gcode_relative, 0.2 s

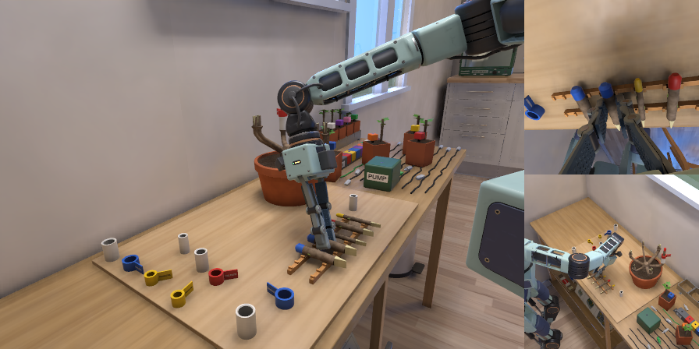R 424 75 39, -43 2 -90, 45 -86 -23, 16. Camera -50 416 376, 86 -38 -33, -42 -91 -4

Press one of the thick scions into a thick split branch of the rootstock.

G91 G1 X7.1 Y0.5 Z32.9 A1.0 B-1.8 C-2.0 S0.0
